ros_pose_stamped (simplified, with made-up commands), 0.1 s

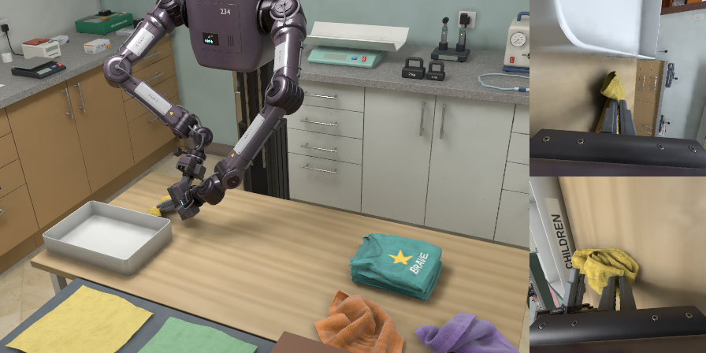R 403 -31 29, 71 -2 -71, -71 2 -71, 5. L 511 -28 41, 10 -90 -44, -5 -44 90, 2. Base. Camera 1709 1064 985, -76 -45 -47, -48 88 -5
right_pose: {position: {x: 0.4025, y: -0.0306, z: 0.0287}, orientation: {x: -0.645, y: 0.661, z: -0.274, w: 0.268}}
right_gripper: {position: 0.0054}
left_pose: {position: {x: 0.5109, y: -0.0279, z: 0.0415}, orientation: {x: 0.847, y: 0.004, z: 0.055, w: 0.529}}
left_gripper: {position: 0.0024}
base: {forward: 0.0000, left: 0.0000, turn_left: 0.000}

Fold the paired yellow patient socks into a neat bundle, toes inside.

right_pose: {position: {x: 0.4025, y: -0.0307, z: 0.0284}, orientation: {x: -0.645, y: 0.661, z: -0.274, w: 0.268}}
right_gripper: {position: 0.0077}
left_pose: {position: {x: 0.5094, y: -0.0280, z: 0.0434}, orientation: {x: 0.844, y: -0.056, z: 0.085, w: 0.526}}
left_gripper: {position: 0.0029}
base: {forward: 0.0001, left: 0.0000, turn_left: 0.000}
